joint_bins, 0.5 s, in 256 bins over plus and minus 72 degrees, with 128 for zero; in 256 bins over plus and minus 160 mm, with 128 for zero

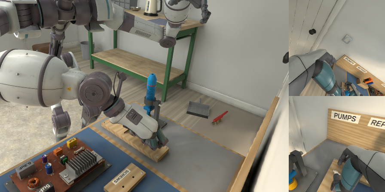R joints 120 41 -93 92 75 -41 48, 870 -43 30, -8 37 -93, 96 27 3, 20, tips 24 30 134, 25 86 136, 9 54 92. L joints 76 61 2 126 77 -81 104, 667 301 401, 36 -84 -40, -83 -48 27, 119, tips 21 14 152, 30 -130 154, 6 -130 154. Torso joints 290. Camera 1217 -395 488, -64 58 -50, 64 77 8

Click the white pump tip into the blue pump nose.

121 132 133 130 130 138 143 42 128 128 128 128 128 128 128 128 128 128 128 128 128 128 128 128 255 128 128 128 128 128 128 128 128 128 127
